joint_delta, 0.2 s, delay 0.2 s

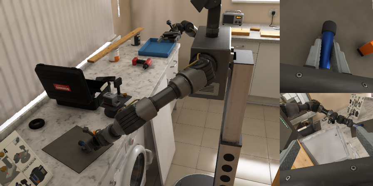R joints -2 58 35 135 -53 46 -89, 338 -275 1356, 14 99 -7, 97 -15 -17, 110. L joints 71 49 -121 80 6 -13 -86, 659 372 953, 72 -25 -65, -33 -94 0, 21. Torso joints 925. Base. Camera 7 1314 1927, 28 -82 -51, -95 -29 -5

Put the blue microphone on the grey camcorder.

R499500500498499501498500 L606538505646399415537491
